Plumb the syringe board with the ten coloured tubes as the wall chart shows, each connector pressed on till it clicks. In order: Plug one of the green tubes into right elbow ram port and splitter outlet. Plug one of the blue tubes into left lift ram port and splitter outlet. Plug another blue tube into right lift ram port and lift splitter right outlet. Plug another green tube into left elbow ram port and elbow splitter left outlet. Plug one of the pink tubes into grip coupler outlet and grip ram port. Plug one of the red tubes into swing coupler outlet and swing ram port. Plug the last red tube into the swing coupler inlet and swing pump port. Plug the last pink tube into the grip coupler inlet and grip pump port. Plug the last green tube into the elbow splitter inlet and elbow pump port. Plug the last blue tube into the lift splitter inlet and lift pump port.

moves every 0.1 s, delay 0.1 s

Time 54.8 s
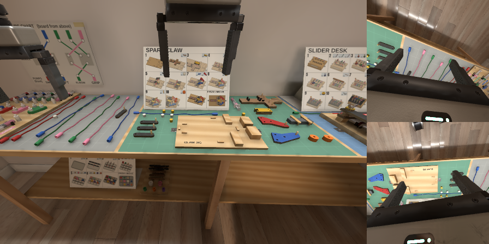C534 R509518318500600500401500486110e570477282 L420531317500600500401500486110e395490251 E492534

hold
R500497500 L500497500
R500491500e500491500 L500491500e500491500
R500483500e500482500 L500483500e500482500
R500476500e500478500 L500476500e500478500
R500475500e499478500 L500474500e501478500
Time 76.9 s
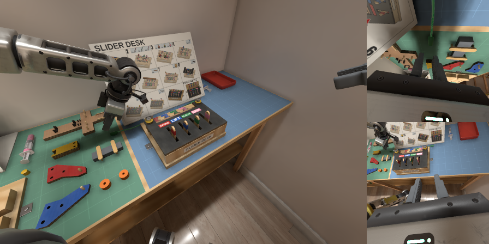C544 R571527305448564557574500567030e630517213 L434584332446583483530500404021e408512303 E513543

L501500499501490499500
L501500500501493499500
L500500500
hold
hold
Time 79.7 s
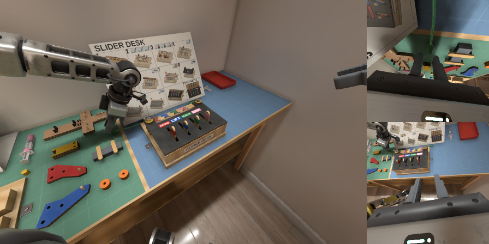C544 R571527305448564557574500567030e630517213 L434586332449584479538500407024e408513303 E513543

hold
hold
hold
hold
L499496498500503500497
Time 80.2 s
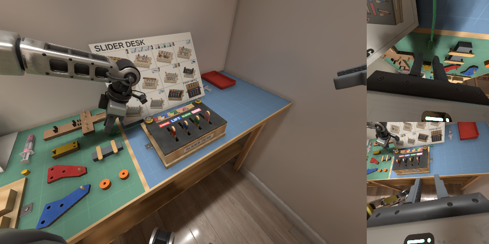C544 R571527305448564557574500567030e630517213 L434586332449583479538500408024e408513303 E513543

L498492496499507501497
L498494497
hold
hold
hold
hold
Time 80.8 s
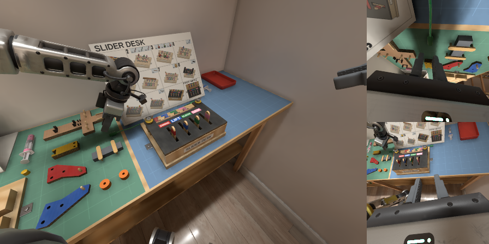C544 R571527305448564557574500567030e630517213 L433584331447583482532500405021e407512302 E513543

hold
L505509503505495490504
L510518506509491480500
L509520505508491481500
L507518504506494487500e483517490
L504514502503497493500e490515495
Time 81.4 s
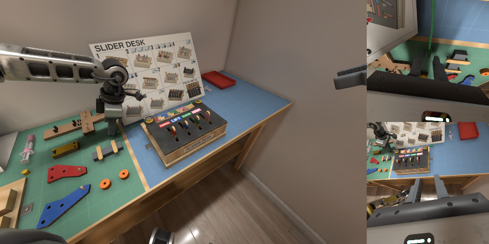C544 R571527305448564557574500567030e630517213 L437592333471595487543501410025e399518297 E513543

L500511500
L500508500
L500506500500500500475
hold
L499504501
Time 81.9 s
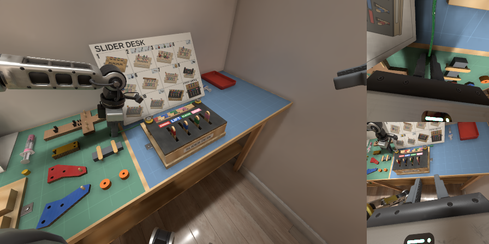C544 R571527305448564557574500567030e630518214 L437595333473595487544500410012e398520297 E513543

hold
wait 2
L500502501500500500512
L500499500500500501500
L498491499497500508500
L496482498493500514500
